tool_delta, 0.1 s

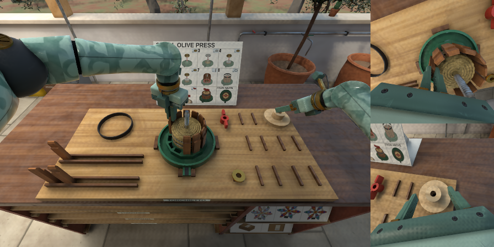R 421 439 487, -25 77 59, 92 0 38, 75. L -49 401 396, 0 100 0, 87 0 -49, 8. Base. Head 0 48. Camera 553, 0 74 67, 100 0 0

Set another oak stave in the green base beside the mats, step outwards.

R500500500 L501500504500500500512 B500500500
